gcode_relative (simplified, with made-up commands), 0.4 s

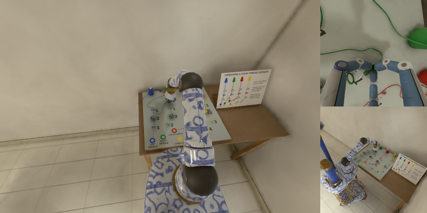R 668 -10 807, 19 2 -98, 55 -83 9, 9, tips 0 -13 133, 9 5 131, -12 6 133. Base. Head -6 51. Camera 15 143 1569, 62 -7 -78, -11 -99 0

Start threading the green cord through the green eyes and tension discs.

G91 G1 X-11.6 Y2.3 Z-9.2 A0.0 B0.0 C0.0 S5.7
